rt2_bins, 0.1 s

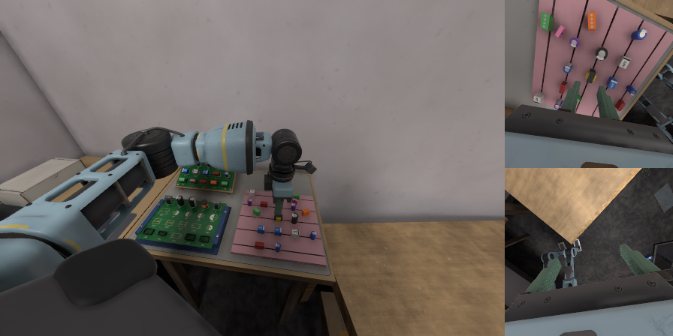R 341 -363 218, 0 0 -100, 0 -100 0, 110. L 540 169 67, 0 0 -100, -85 -52 0, 32. Base. Head 32 36. Camera 196 46 473, 69 43 -59, 53 -85 0

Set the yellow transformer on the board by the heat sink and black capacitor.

0 128 128 128 128 128 128 0 128 127 125 128 128 122 180 128 128 128 128 128
